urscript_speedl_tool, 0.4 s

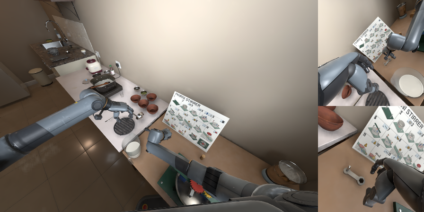R 40 755 388, -1 100 0, 72 1 69, 27, tips 17 16 107, 27 76 109, 6 44 75, -13 40 67. L -201 505 386, 1 100 0, -87 1 -49, 44, tips 17 -16 124, 26 -77 125, 6 -77 125, -13 -41 67. Base. Head -4 46. Camera 799, 0 72 70, 100 0 0

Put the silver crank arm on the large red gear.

speedl(in_tool([0.046, 0.009, 0.084, -0.01, 0.02, -0.02]), a=5) # right
rq_move(184) # right
set_thumb([0.000, 0.000, 0.000]) # right
set_index([0.000, 0.000, 0.000]) # right
set_middle([0.000, 0.000, 0.000]) # right
set_ring([0.000, 0.000, 0.000]) # right
speedl(in_tool([0.000, 0.000, 0.000, 0.00, 0.00, 0.00]), a=5) # left
rq_move(138) # left
set_thumb([0.000, 0.000, 0.000]) # left
set_index([0.000, 0.000, 0.000]) # left
set_middle([0.000, 0.000, 0.000]) # left
set_ring([0.000, 0.000, 0.000]) # left
set_base([0.000, 0.000, 0.000])
set_head([0.00, 0.00])
